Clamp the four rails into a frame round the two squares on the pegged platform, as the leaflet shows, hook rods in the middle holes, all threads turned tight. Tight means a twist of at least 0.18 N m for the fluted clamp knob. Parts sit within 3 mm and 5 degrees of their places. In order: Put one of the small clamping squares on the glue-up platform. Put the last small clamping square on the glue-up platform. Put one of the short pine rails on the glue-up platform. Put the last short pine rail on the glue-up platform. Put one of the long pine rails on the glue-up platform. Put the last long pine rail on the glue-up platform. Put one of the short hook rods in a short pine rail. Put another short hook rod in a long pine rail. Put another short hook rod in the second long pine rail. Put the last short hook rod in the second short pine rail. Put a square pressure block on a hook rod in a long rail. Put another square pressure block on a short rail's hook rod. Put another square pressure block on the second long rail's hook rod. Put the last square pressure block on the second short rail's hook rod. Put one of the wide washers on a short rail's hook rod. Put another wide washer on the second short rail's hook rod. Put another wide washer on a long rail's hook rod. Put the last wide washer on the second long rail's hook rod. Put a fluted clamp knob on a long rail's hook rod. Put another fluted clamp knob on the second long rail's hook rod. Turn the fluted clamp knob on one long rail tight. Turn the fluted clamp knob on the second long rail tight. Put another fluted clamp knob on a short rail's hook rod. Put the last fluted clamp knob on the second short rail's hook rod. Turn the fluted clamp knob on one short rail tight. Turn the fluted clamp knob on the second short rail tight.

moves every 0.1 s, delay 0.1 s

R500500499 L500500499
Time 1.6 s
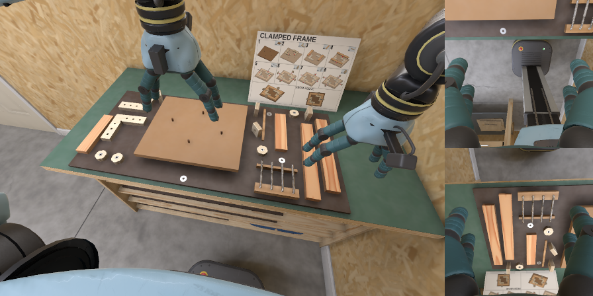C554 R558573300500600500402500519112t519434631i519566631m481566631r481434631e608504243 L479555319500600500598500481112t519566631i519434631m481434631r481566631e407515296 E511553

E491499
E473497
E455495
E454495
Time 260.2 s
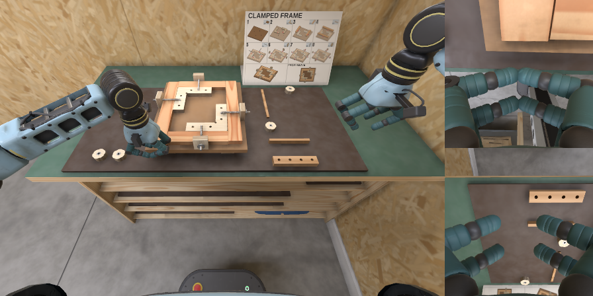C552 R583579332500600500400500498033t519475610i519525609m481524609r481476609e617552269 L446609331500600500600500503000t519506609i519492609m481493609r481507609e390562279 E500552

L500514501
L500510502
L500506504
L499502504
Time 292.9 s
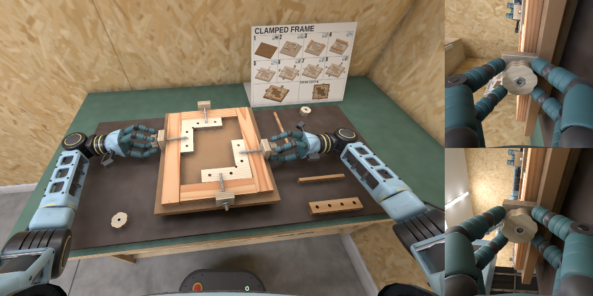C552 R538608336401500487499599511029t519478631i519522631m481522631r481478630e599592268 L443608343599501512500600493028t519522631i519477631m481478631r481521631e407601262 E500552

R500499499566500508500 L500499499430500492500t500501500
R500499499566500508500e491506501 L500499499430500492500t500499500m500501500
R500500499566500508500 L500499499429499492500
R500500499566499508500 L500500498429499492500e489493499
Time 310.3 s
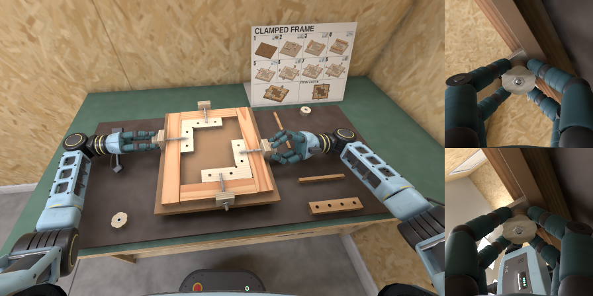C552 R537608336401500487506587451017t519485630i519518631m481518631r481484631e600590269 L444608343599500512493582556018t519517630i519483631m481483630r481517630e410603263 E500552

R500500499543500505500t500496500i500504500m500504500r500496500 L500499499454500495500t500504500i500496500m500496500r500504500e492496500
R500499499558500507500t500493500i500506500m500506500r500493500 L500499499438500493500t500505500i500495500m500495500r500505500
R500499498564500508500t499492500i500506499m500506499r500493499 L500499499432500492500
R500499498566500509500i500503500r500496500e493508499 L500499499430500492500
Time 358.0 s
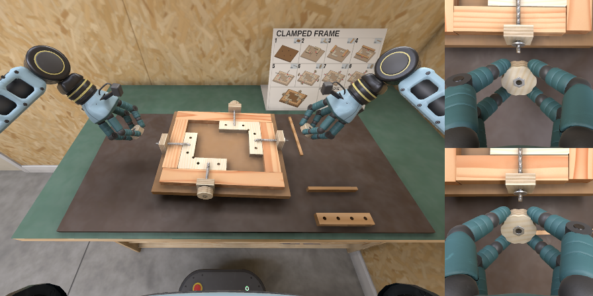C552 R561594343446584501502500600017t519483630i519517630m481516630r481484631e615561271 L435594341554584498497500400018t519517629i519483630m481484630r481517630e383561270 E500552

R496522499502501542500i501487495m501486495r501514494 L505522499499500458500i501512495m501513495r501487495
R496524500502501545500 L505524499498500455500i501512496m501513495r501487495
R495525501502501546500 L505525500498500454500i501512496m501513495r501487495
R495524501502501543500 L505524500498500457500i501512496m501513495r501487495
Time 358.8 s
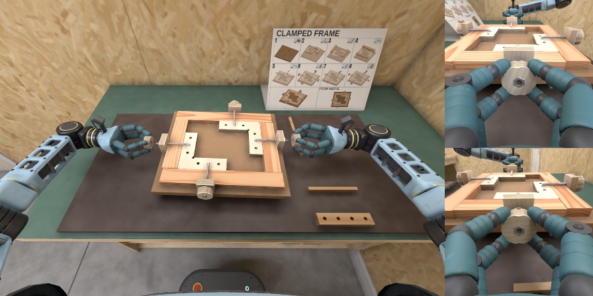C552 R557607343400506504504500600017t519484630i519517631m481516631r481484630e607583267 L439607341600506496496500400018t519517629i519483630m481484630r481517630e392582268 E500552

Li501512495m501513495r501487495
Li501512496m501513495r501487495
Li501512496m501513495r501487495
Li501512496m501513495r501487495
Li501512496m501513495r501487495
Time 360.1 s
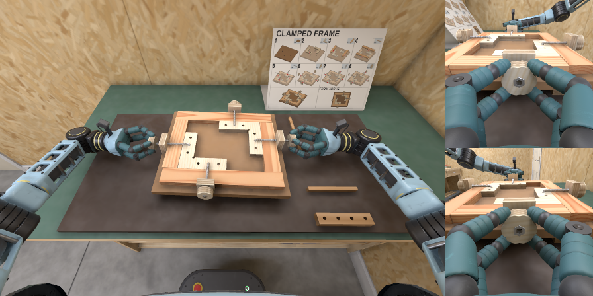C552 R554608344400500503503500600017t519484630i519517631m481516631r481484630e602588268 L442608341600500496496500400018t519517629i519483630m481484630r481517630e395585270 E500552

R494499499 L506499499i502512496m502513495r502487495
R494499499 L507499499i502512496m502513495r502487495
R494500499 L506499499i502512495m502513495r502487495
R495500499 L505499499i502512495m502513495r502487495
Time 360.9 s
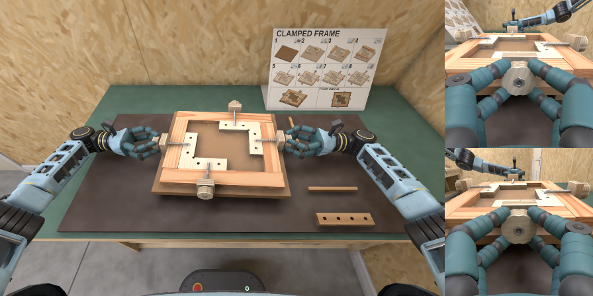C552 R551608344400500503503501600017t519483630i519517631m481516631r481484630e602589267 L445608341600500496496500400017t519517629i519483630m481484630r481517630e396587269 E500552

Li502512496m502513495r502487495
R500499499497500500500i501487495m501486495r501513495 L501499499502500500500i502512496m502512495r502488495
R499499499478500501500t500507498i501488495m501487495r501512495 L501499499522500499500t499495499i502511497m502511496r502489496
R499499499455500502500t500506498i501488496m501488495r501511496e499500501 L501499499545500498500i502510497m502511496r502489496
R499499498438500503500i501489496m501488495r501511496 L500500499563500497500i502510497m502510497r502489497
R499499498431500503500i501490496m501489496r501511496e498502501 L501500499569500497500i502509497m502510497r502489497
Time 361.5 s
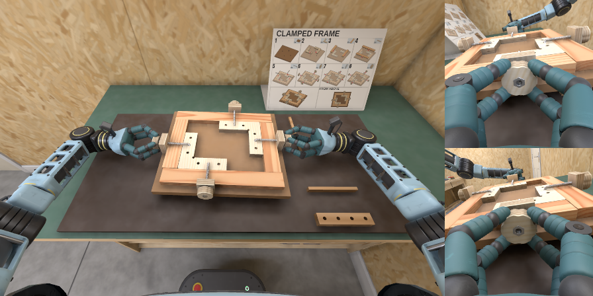C552 R551608344400500503503524597017t519483630i519517630m481516630r481483630e602589268 L445608341600500496496523403018t518517630i519483630m481484630r481517630e397588269 E500552

R499499499430500503500i501490496m501489496r501511496 L501500499571500496500i502509497m502510497r502490497
R499500499429500503500e497501502 L501500499571500497500i502509496m502510496r502490496e507505501
R499500499429500503500 L501500499572500497500i502509497m502510496r502490496
R499499498429500503500e498501501 L501499499572500497500t500495499i502509497m502510496r502490496
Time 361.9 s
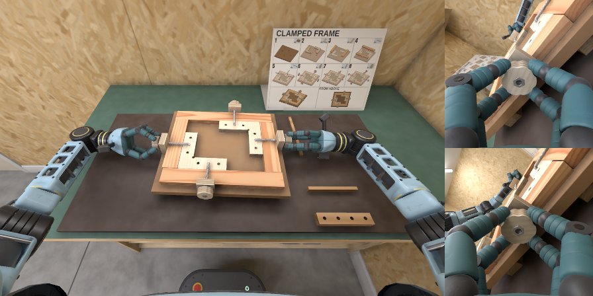C552 R551608344400500503502583555018t519483630i519517630m481516630r481483631e602589268 L445608341600500496498583444018t518517630i519483630m481484630r481517630e399591269 E500552

R499499499429500503500 L501499499571500497500i502509497m502510496r502490496
R499499499432500503500e498502501 L501499499568500497500i502509497m502509496r502490496
R499499499451500502500 L501500499549500498500i502509497m502509496r502489496
R499499499474500501500 L501500499526500499500t499495498i502509497m502509496r502489496
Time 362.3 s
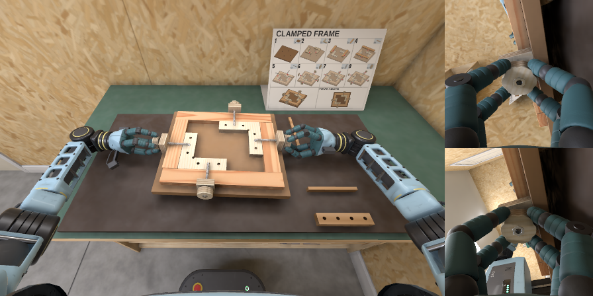C552 R551608344400500503498593462018t519483630i519517630m481516630r481483631e602589268 L445608341600500496501593537018t519517630i519483630m481484630r481517630e402593269 E500552

Li502509497m502509497r502490496
Rt499506498i501490497m501490496r501511496 Li502509497m502509497r502490496
Li502509497m502509497r502490496
Rt499505498i501492497m501492497r501509497 Lt500496499i501507498m501508498r501492498
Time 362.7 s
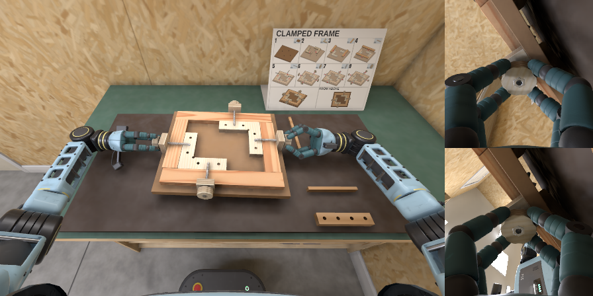C552 R551608344400500504498581442018t519483630i519517630m481516630r481483631e602589267 L445608341600500496502582557018t518517630i519483630m481484630r481517630e403594269 E500552

R501500498502500500500t500502499i500497499m500496499r500503499 L500499499t500499499i501503499m501503499r501497499
R502500498505500500500t500499500i500501500m500501500r500499500 L499499499496500500500t500501500i500499500m500499500r500501500
R503499499523500499500t500497500i500503500m500503500r500497500 L499499499477500501500t500503500i500497500m500497500r500503500
R502499499545500498500t500495500i500505500m500504500r500495500 L500499498455500502500t500503500i500496500m500496500r500503500e494495501
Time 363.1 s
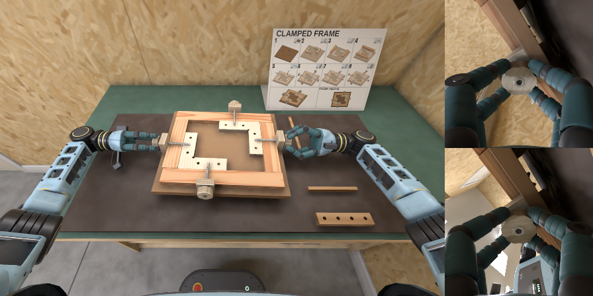C552 R551608344400500504498582443020t519482630i519518630m481517631r481483631e602589267 L445608341600500496502583556020t519518630i519483630m481483630r481518630e403594269 E500552

R501499499562500497500m500504500 L500499498439499503500t500503500r500503500
R500499498568500497500 L499499498432499503500
R499499498570500497500 L499500499430500503500
R499500499571500497500m500501500r500499500 L500500499429500503500e495491504
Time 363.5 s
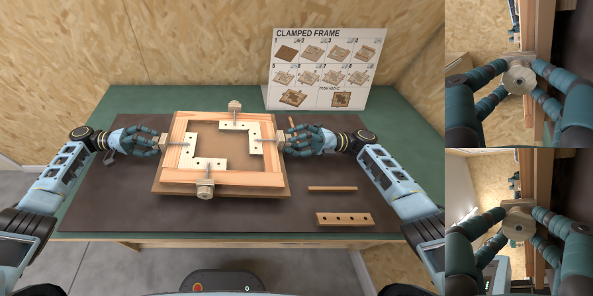C552 R551608344400500503500600504029t519478630i519523631m481521631r481478631e601591267 L445608341600501497499600496027t519522630i519479630m481479630r481521630e400592268 E500552

R500500499571500497500m500501500r500499500 L501500499429500503500
R500499499571500497500m500501500r500499500 L500499499429500503500i500499500m500499500
R500499499571500497500t500499501i500501500m500502500r500498500e493505502 L500499499429500503500t500501500i500498500m500498500r500501500
R500499499571499497500 L500499499429500503500t500501500
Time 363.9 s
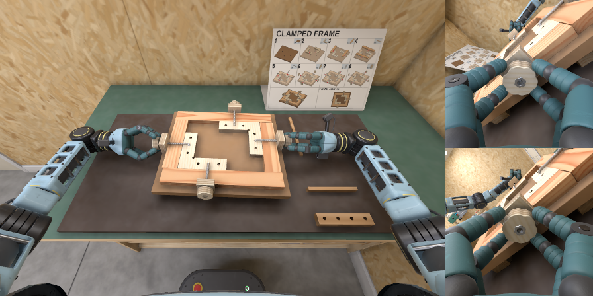C552 R551608343400500504503561579029t519477630i519523630m481523631r481477631e597594266 L445608341600500496497561421027t519522630i519479630m481479630r481522630e398590269 E500552

R500499499571499497500 L500499499429500503500t500501501i500498501r500502501e493491502
R500499499571500498500t500499500 L500499499430499503500e496495501
R499499499571500498500 L500499499430500503500t500501501m500499501
R500499499571500497500 L500499498429500503500
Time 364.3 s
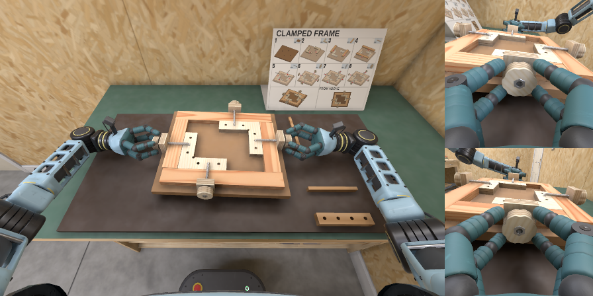C552 R551608344400500503503479598031t519476631i519524630m481524631r481476631e595596267 L445608341600500496496478402031t519523631i519476631m481477630r481524631e396587270 E500552

R500500498571500497500 L500500498429500503500m500499501e500500501
R500500499571500497500 L500500499429500504500m500499500
R500500499571500497500e494503503 L500500499429500503500e502502501
R500499499571500497500 L500499499429500503500i500499500
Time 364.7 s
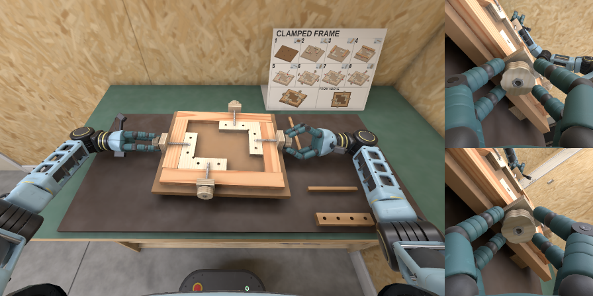C552 R551608344400500503502417556032t519476631i519524630m481524631r481476631e592598267 L445608341600500496498417445032t519524631i519476631m481476631r481524631e396587270 E500552

R500499499571500497500 L500499498429500503500e502501500
R500499499568500497500t500504500i500497500m500496500r500504500 L500499498432500503500t500496500i500505500m500505500r500494500
R499499499549500498500i500498500m500497500r500503500 L500499499451500503500t500490500i500510500m500510500
R500499499526500499500t500504499i500494499m500494499r500506499 Lt500495500i500507500r500494500
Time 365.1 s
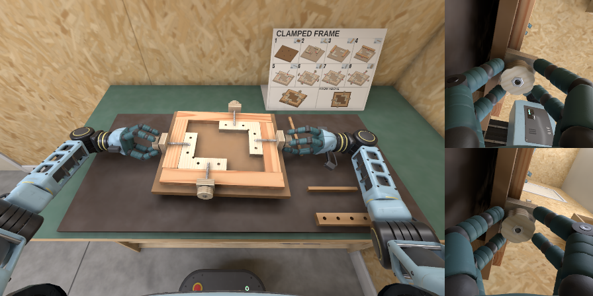C552 R551608344400500503499407463031t519476631i519523630m481524631r481476631e589599267 L445608341600500496501407538031t519523631i519476631m481476631r481523631e396587269 E500552

Rt500504500i500496500m500496500r500504500 L500499499492500501500t500495500i500505500m500505500r500494500
Rt500504500m500496500r500504500 Lt500498499i500502499m500502499r500497499
R500500498i500497501m500497501r500503501 Lt500494498i500507497m500507497r500492497
Rt500498500i500500501m500501500r500499500 Lt500493497i500510496m500510496r500491496
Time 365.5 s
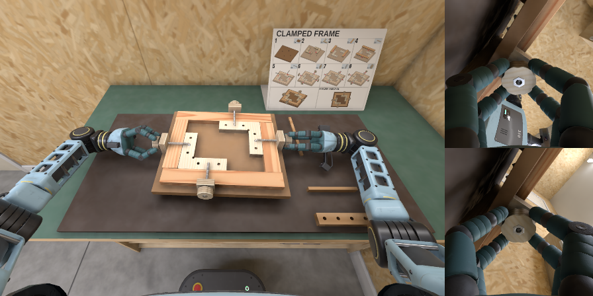C552 R551608344400500503498418443023t519481631i519519630m481519631r481480631e588600268 L445608341600500496502418558020t519518631i519482631m481482632r481518632e395586269 E500552

Rt500502499i500496499m500496499r500504499 Lt500494498
Rt500506498i500492497m500491497r500509497 Li500509497
Rt500509497i500488495m500487495r500513495
R500499499497500500500i500489496 L500499499503500499500
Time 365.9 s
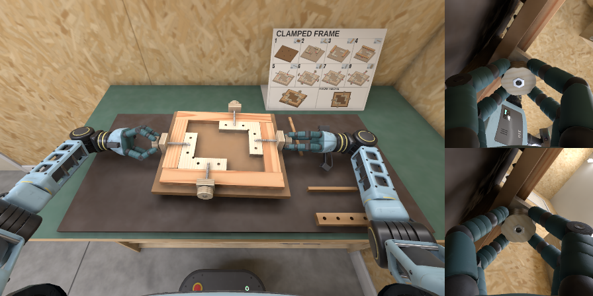C552 R551608343400500503498418443020t519482630i519518631m481517631r481482631e588600268 L445608341600500496502418558018t519516630i519483631m481482631r481517631e395586269 E500552

R500499499478500501500m500489496r500511496 L500499499522500499500
R500499499455500501500t500505498i500492497m500492497r500508497 L501499499545500498500
R500499499438500502500t499504499i500493498m500493498r500507498 L501499499562500497500
R500499499431500503500i500492497m500492497r500508497e509495500 L501499498569500497500t500494498i500511497m500510497r500490497
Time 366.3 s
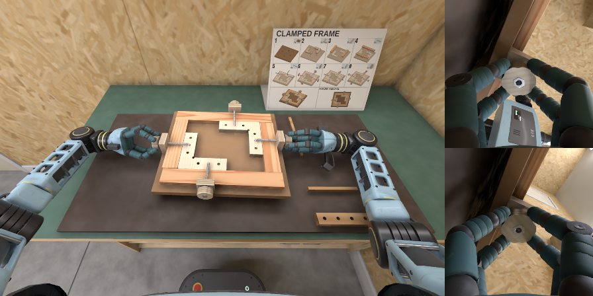C552 R551608343400500503499407464018t519483630i519517630m481516630r481483630e589600267 L445608341600500496502407537018t519516630i519483631m481483631r481517631e396587269 E500552

R500499499429500503500t499506499i500490497m500490497r500510497 L500500498571500497500t500493498i500512496m500512496r500489496
R500499499429500503500t500507498 L500500499571500497500r500488496e506506500
R500499498429500503500 L500499499571500496500
R500500498429500503500r500511496 L501499499571500496500
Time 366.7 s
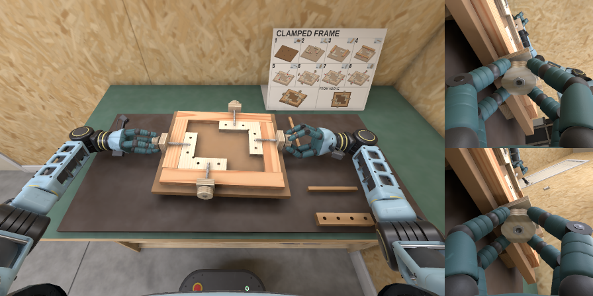C552 R551608344400500503501412547018t519483630i519517630m481517630r481483630e592598267 L445608341600500496499411454017t519516630i519483631m481483630r481517631e398590269 E500552

R500500499429500503500i500490496 L501499499571500497500
R500499499429500503500 L500499499571500497500e507505501
R500499499429500503500e509492501 L500499499571500497500
R500499499430500503500 L500500499571500497500
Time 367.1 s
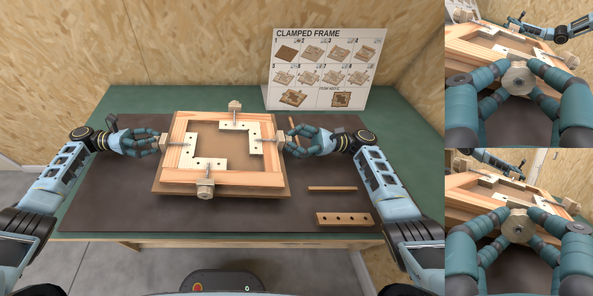C552 R551608344400500503503468595018t519483630i519517630m481516630r481483630e594596267 L445608341600500497497467406017t519516630i519483631m481483630r481517631e401592268 E500552

R500499499430500503500 L500500499571500497500
R500499499429500503500 L500499499571500497500
R500500498429500502500 L501499499571500497500
R500500498429500503500 L501499499571500497500e506503502
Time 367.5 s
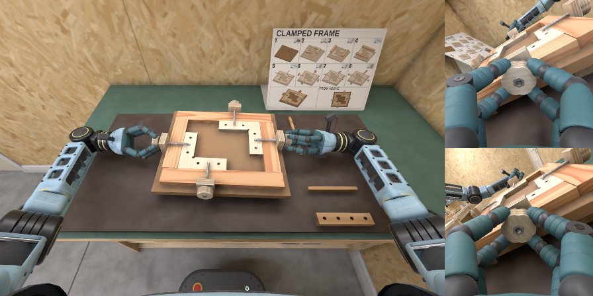C552 R551608344400500503502561579018t519483630i519517630m481516630r481483630e597594267 L445608341600500497497560420017t519516630i519483631m481483631r481517631e403594269 E500552

R500499498429500503500 L500499498571500497500
R500499499429500503500e508489503 L500500498571500497500
R500499499429500503500 L500499499571500497500
R500499499432500502500 L500499499569500497500
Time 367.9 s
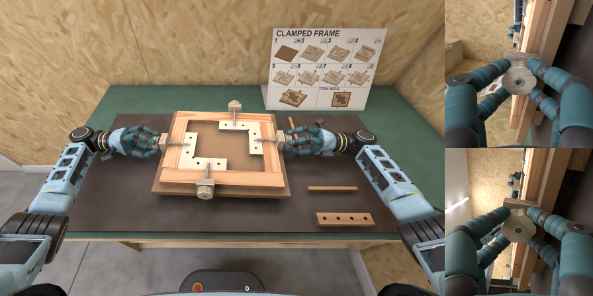C552 R551608344400499503500600504017t519483630i519517630m481517631r481483630e600592267 L445608341600500496500600495017t519516630i519483631m481483631r481517631e405596269 E500552

R500499499451500502500 L500499499550500498500
R500499499474499501500
hold
hold
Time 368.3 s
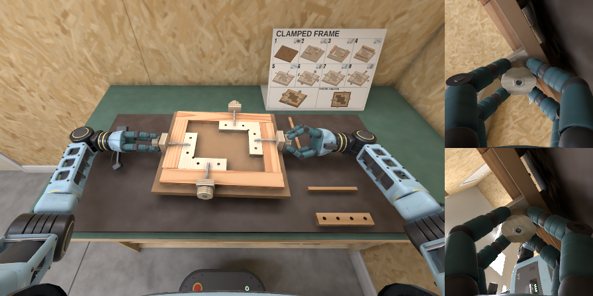C552 R551608344400500503498582443017t519483630i519517630m481517631r481483630e602589267 L445608341600500496502583556017t519516630i519483631m481483631r481517631e408597269 E500552

hold
R500499498502500500500t500505498i500492497m500492497r500509497 Lt499494498i501510497m501509497r501491497
R500499498506500499500t500502499i500497499m500497499r500503499 L500499499495500500500t500498499i500504499m500504499r500496499
R500499498525500499500t500499500i500501500m500501500r500499500 L500499499476500501500t500501500i500499500m500499500r500501500
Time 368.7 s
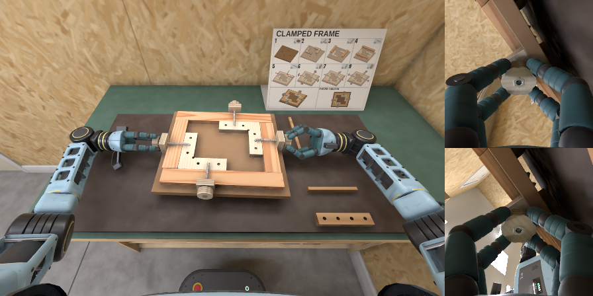C552 R551608344400500503498582442018t519483630i519517630m481517631r481483630e602589268 L445608341600500496502582557017t519516631i519483631m481483631r481517631e408597269 E500552

R500499499546500498500t500497500i500503500m500503500r500497500 L500499499454500502500t500503500i500497500m500497500r500503500
R500499499562500498500t500495500i500504500m500505500r500495500 L500499499438500503500t500505500i500495500m500495500r500505500e492496499
R500499499569500497500e494507500 L501500499431500503500t500507500i500493500m500494500r500506500
R500499499571500497500t500497500i500502500 L500500499429500503500t499506500i500493500m500495500r500506500
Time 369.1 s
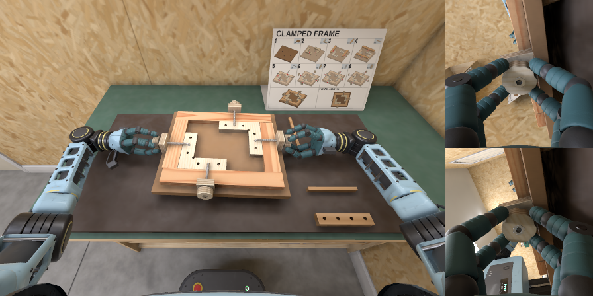C552 R551608344400500503500599484024t519480630i519520630m481520631r481480631e600591267 L445608341600500496501599515023t519520631i519480631m481480631r481520631e406596269 E500552

R500500499571500497500 L500500498429500503500t499503500i500497500r500503500
R500500499571500498500 L500499498429500503500r500501500
R499499499571500498500m500501500 L500499499430500503500
R499499499571500498500t500499500i500501500r500499500e492505501 L500499499429500503500e492493501
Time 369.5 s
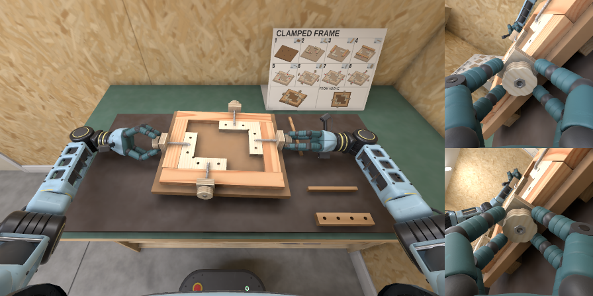C552 R551608344400500503502576565029t519477630i519522630m481522631r481478631e598593267 L445608341600500496498575434034t518525631i519475631m481476631r481525631e404595269 E500552

R499499498571500497500m500502500 L499499499429500503500
R500499499571500497500t499499501i500502501r500498501 L500499499429500503500
R500499499571500497500t499499501 L500500499430500503500
R500500499571500497500 L500500499430500503500
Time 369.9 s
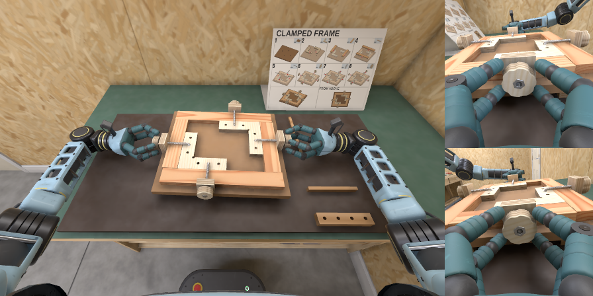C552 R551608344400500503503498600030t519476630i519523630m481524631r481477631e595596267 L445608341600500496496497400034t518525631i519475631m481475631r481525631e401593269 E500552

R500500499571500497500 L500499499429500504500
R500500499571500497500e493503503 L500499498429500504500e492491502
R500499499571500497500 L500499498429500503500
R500499499571500497500 L500500498429500503500
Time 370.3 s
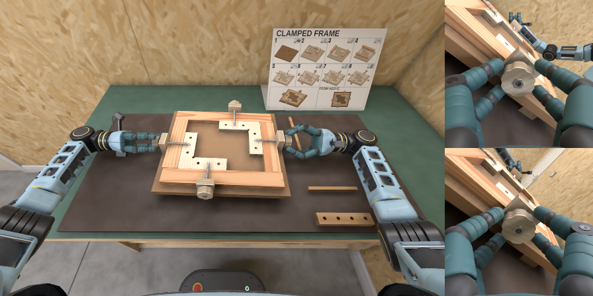C552 R551608344400500504502422563033t518476631i519524631m481524631r481475631e592598267 L445608341600500496498422438034t518525631i519475631m481475631r481525631e399590269 E500552

R500499498571500497500 L500499499429500503500
R500499498571500497500 L500499499429500504500
R499499499567500497500t500506500i500494500m500495500r500506500 L500499499434500503500t500495500i500506500m500506500r500494500
R500499499547500498500t500510500m500490500 L500499499454500502500t500498500i500502500m500502500r500498500e496493503
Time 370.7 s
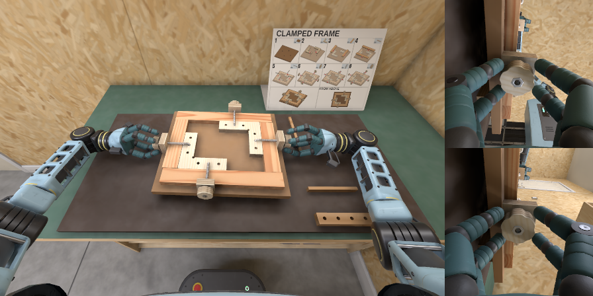C552 R551608343400500504500402481033t518476631i519524631m481524631r481475631e589600267 L445608341600500496501402520034t518525631i519475631m481475631r481525631e397588269 E500552

Rt500505500r500506500 L500499499477500501500t500496499i500507498m500507498r500493498
Rt500505500i500494500m500496500r500506500 Lt500496500i500505500m500505500r500495500
Rt500502499i500499499r500502499
Rt500505498i500494498m500494498r500507498 Lt500497501i500498501r500497501
